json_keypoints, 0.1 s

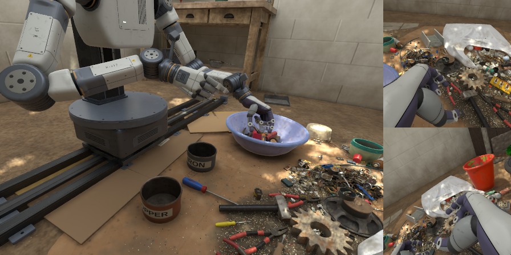R 540 -72 433, 58 69 -42, 79 -61 8, 34, tips 15 13 124, 15 80 125, 6 44 75, -10 40 66, -21 39 60. L 658 94 269, 28 -55 -79, -90 -44 -1, 34, tips 15 -13 124, 15 -80 125, 6 -44 75, -10 -40 67, -22 -39 60. Base. Camera 764 -627 577, -45 79 -42, 86 51 5
{"right": {"points": [469.6, -155.1, 484.4, 518.4, -55.6, 431.2, 560.7, -88.4, 435.7], "thumb": [15.1, 13.2, 124.4], "index": [15.5, 80.0, 125.2], "middle": [5.9, 43.7, 74.6], "ring": [-9.7, 40.2, 66.5], "little": [-21.4, 38.9, 60.0]}, "left": {"points": [624.7, 160.7, 362.8, 633.9, 82.5, 268.4, 682.1, 106.0, 268.8], "thumb": [15.1, -13.1, 124.4], "index": [15.5, -80.0, 125.2], "middle": [6.0, -43.6, 74.6], "ring": [-9.7, -40.3, 66.5], "little": [-21.5, -39.1, 60.1]}, "base": [0.0, 0.0, 0.000]}

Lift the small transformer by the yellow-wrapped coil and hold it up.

{"right": {"points": [473.5, -146.7, 482.6, 525.2, -45.6, 435.2, 566.4, -80.2, 436.9], "thumb": [15.2, 13.0, 124.4], "index": [15.5, 80.2, 125.2], "middle": [6.0, 43.7, 75.0], "ring": [-9.7, 40.2, 66.7], "little": [-21.2, 38.9, 60.1]}, "left": {"points": [631.1, 171.7, 357.8, 639.9, 89.0, 267.1, 688.6, 111.8, 267.0], "thumb": [15.2, -13.0, 124.4], "index": [15.5, -80.2, 125.2], "middle": [6.0, -43.6, 74.9], "ring": [-9.7, -40.2, 66.8], "little": [-21.4, -39.2, 60.1]}}
